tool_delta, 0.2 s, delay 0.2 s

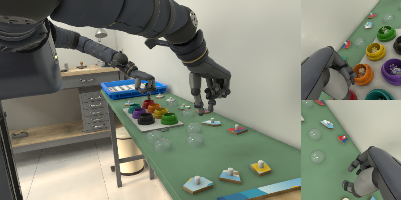R 124 163 582, 0 100 0, 74 0 67, 12, tips 15 28 124, 15 66 125, 7 44 74, -10 41 66, -21 39 60. L -25 230 1072, 15 97 -20, -92 21 32, 0, tips 21 -44 80, 18 -47 124, 6 -43 74, -10 -40 66, -22 -39 60. Base. Camera 301, -2 22 97, 100 8 0

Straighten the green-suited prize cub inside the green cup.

R500500500500500500501t500500500i500500500m500500500r500500500l500500500 L593470520496505525500t500500501i500499501m500500500r500500500l500500500 B500500500
